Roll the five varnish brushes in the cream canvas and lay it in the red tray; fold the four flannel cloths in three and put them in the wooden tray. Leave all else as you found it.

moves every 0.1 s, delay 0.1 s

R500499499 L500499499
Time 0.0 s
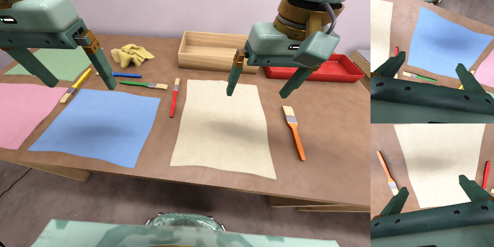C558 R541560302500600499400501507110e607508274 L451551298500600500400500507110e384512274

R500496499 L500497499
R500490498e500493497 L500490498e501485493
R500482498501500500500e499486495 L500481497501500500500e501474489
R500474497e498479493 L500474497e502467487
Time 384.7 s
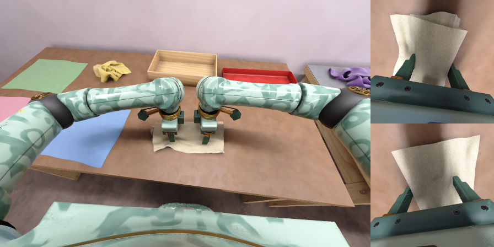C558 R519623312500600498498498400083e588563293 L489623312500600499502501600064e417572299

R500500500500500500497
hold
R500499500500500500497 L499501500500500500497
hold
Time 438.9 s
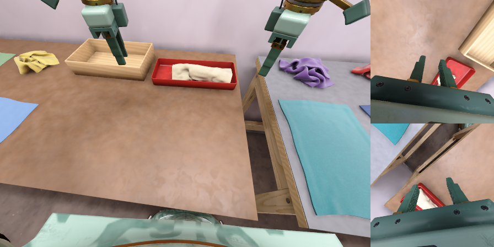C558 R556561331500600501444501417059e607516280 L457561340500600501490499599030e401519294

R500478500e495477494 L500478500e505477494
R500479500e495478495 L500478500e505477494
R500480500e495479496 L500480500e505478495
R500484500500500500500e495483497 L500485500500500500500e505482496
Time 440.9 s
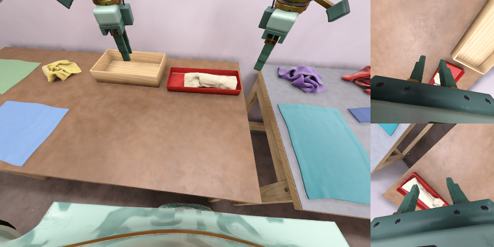C558 R556565339500600500444500417059e602519284 L457565348500600500490500599030e403522298

B496546497
B496550497
B496553496
B495556496
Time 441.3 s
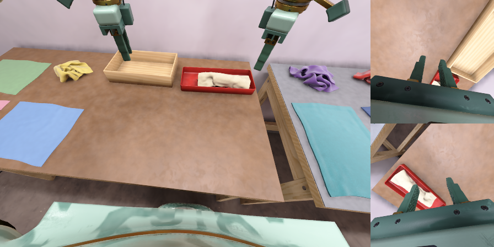C558 R556565339500600500444500417059e601519284 L457565348500600500490500599030e402522298

B495559496
B495561496
B495564496
B495566496
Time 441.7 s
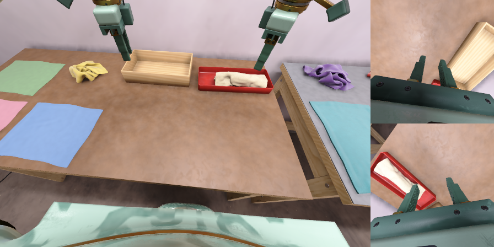C558 R556565339500600500444500417059e601519285 L457565348500600500490500599030e402522298

B494566496
B494567495
B494567495
B495568495
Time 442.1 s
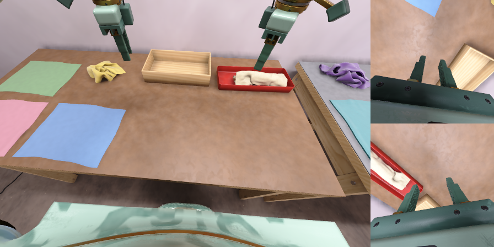C558 R556565339500600500444500417059e604519285 L457565348500600500490500599030e405522298

B495568496
B494567496
B494566496
B495564496
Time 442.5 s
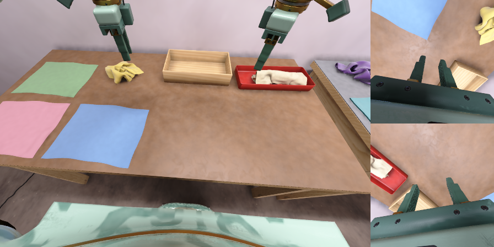C558 R557565339500600500444500417059e601519284 L457565348500600500490500599030e402522298

B495562496
B495560496
B495558496
B495555496
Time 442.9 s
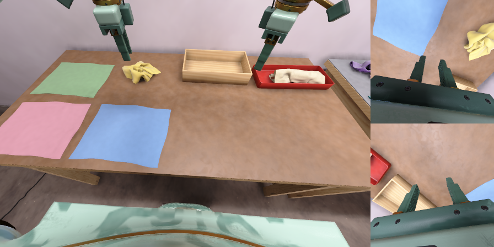C558 R556565339500600500444500417059e601519284 L457565348500600500490500599030e402522298

B495552496
B496549497
B496545497
B497541497
